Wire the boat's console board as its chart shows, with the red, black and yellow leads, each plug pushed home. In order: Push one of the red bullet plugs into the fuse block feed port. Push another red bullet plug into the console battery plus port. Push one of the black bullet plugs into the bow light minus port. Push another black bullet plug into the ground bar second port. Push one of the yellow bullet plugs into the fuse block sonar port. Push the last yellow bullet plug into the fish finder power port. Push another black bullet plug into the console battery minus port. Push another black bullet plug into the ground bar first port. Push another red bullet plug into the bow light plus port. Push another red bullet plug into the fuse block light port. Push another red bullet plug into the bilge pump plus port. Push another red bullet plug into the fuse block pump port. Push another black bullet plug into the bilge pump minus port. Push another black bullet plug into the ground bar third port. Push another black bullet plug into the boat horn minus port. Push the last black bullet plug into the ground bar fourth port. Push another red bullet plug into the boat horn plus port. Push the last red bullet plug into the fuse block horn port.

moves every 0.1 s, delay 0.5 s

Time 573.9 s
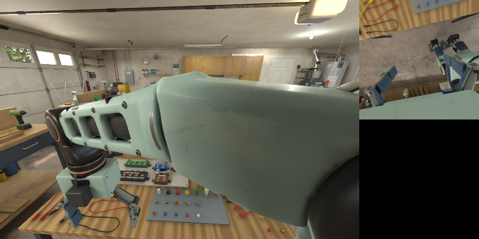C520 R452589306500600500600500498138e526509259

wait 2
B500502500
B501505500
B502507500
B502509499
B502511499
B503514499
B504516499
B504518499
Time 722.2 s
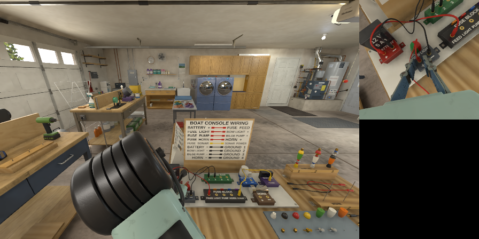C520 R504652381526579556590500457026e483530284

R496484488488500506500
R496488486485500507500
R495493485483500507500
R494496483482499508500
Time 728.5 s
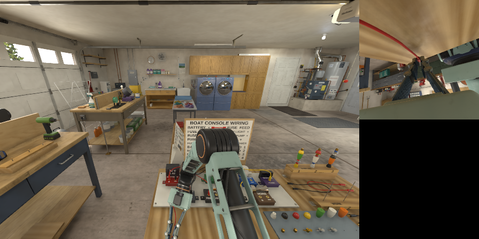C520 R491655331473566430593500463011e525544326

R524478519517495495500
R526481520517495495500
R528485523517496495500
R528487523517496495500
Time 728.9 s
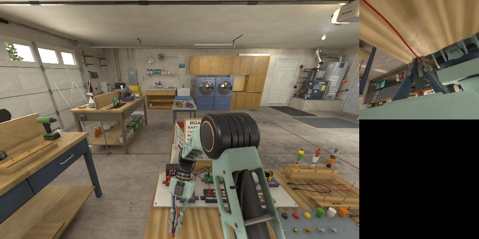C520 R496642336482583447595500469011e524528310

R529490523518495496500
R530491523518495496500
R529493523518496497500
R529495524518496497500
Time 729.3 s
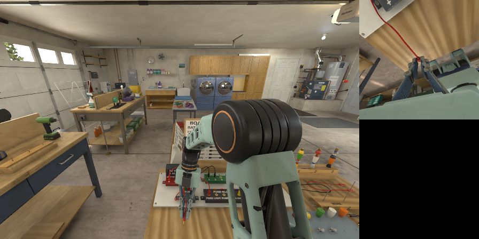C520 R507632344492595469597500475011e527518295

R531497524518496497500
R530499524518496497500
R530501524518496497500
R529503524518496498500
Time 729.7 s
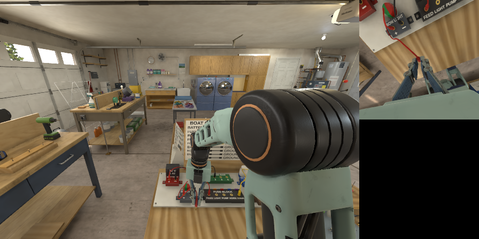C520 R520628354499600495598500482011e530513284

R528506523518496499500
R527508521517496499500
R520509515513498499500
R512509509509499499500
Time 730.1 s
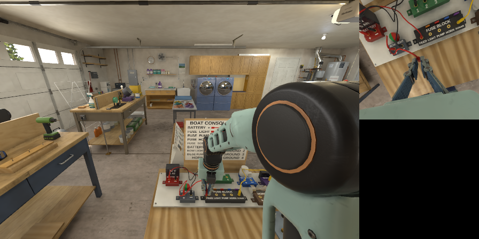C520 R534627365502597523599500488011e533511276

R508509506507499499500
R508509506506498500500
R508511506505498500500
R507514505505499500500
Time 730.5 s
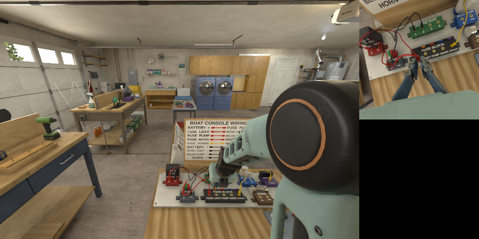C520 R546630375502588547600500494011e536511275

R504516504505499500500
R503515503504499500500
R501516501
R499514500e517508510
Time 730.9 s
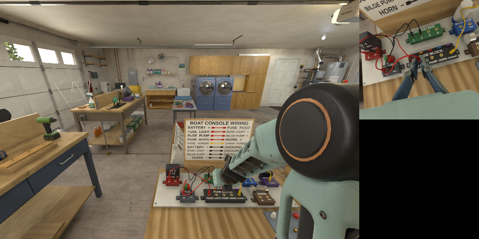C520 R550634378502583556600500497011e541512278

R499509500e512506506
R500505500e505503503
Re501501502
hold
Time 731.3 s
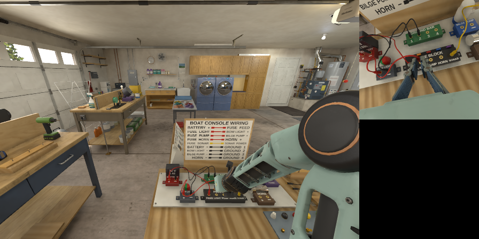C520 R552641379501579561600500498011e553515282

hold
hold
hold
R501501501501500500500
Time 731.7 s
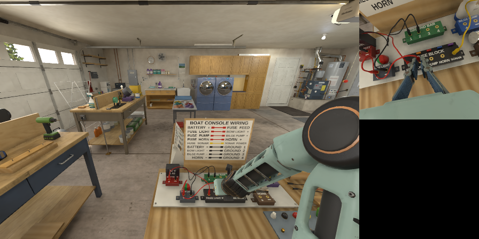C520 R552644379501579561600500498011e558517285

R501503501
R500506501
R500506501
R500505501
R500504500
R500504500
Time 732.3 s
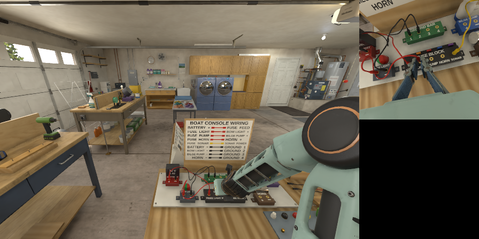C520 R552644380501579561600500498011e559518286

R500504500
R500503500
R500503500
hold
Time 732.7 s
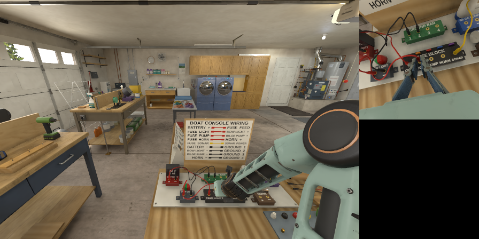C520 R552647380501579562600500498011e561519288

hold
R500503500
R500506500
R500509500
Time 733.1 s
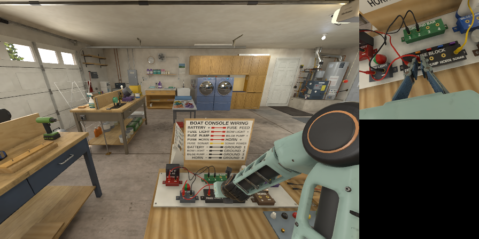C520 R552648380501579562600500498011e563520289

R500511499
R500513499
R500516499
R500513499
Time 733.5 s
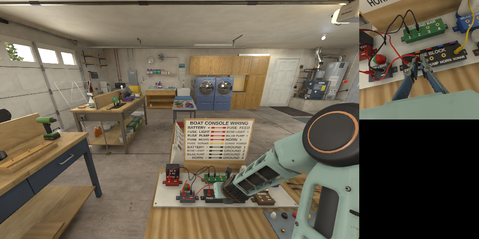C520 R552649380501578562600500498011e563520289

R500513499
R500510499
R500505500
R500502500
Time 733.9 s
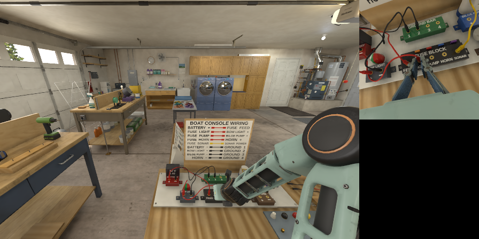C519 R552651380502577563600499498011e566523292

R500499500
hold
R500499500
hold
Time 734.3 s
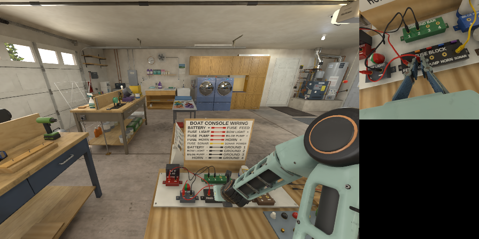C519 R552651380502577564600499498011e567523292

hold
R500499500500500500515
hold
hold
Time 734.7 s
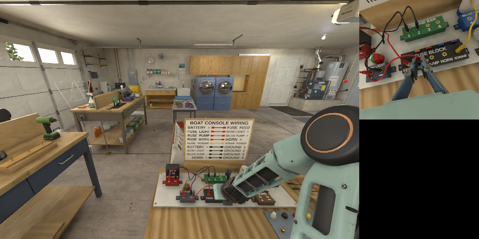C520 R552651380501579562600500498011e564522291

hold
hold
hold
R500498499
R500494498
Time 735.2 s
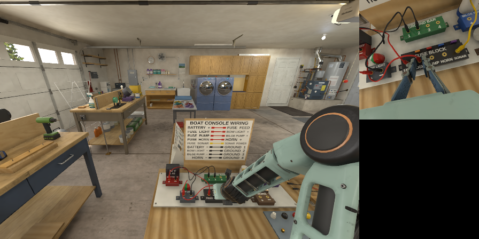C520 R552651380501579562600500498025e564522291

R501488496
R503480494
R506475495499498500504
R510473497496496500500
R513477501493494500500
R513483504491491500500
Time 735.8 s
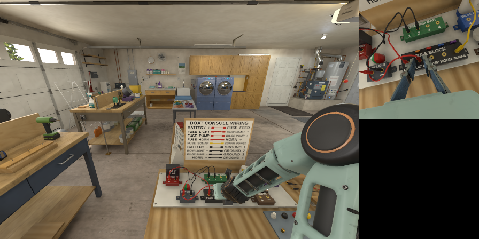C520 R552649380501579562600500498026e563521290

R513489505490488499500
R513493505488487498500
R511497504488487498500
R510497505488487497500
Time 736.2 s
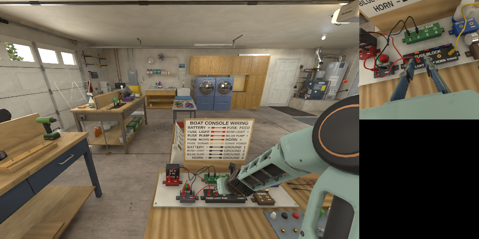C520 R555639377500580559600500501030e556515280

R511497504488487496500
R510497504488486496500
R510498505488486495500
R511498505489487494500
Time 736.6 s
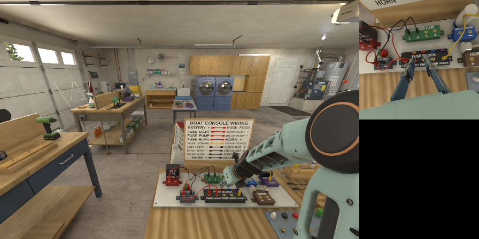C520 R561633379492589546598500518030e553515281

R511497505489487494500
R511497505490487493500
R511498505490487493500
R511498505490486492500
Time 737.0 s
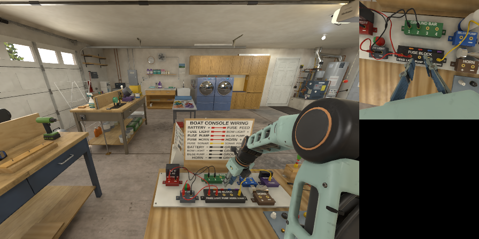C520 R565632381489596526593500538030e557519289

R511499505491487492500
R510498505492487491500
R511498506492487491500
R511498506492487490500
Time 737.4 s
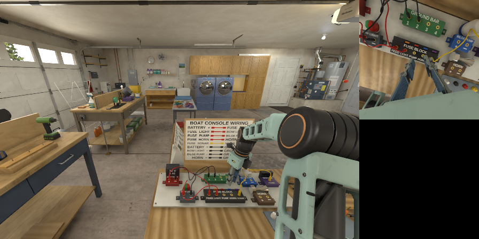C520 R570631383495600508583500556030e559524299

R512498506492486490500
R511498505493486490500
R512499505494487489500
R512498506495487488500
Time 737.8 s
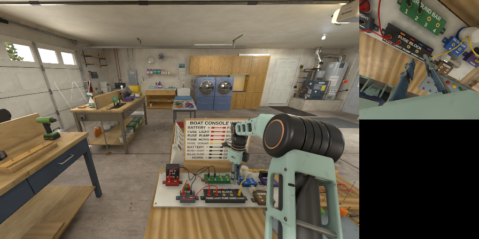C520 R575630385507600494570500572030e558530308

R511498506495487488500
R511498506495487488500
R512498506496487489500
R512499506496486488500
